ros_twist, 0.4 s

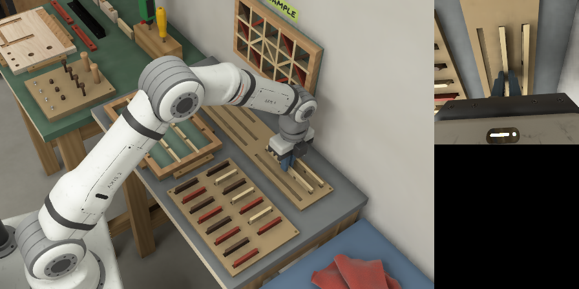R 656 128 15, -1 0 -100, 96 27 -1, 7. Camera 195 -602 1049, 23 62 -75, 94 -34 0

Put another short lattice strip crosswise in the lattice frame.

twist: {linear: {x: -0.006, y: 0.004, z: 0.053}, angular: {x: 0.00, y: 0.00, z: 0.05}}
gripper: {position: 0.000}
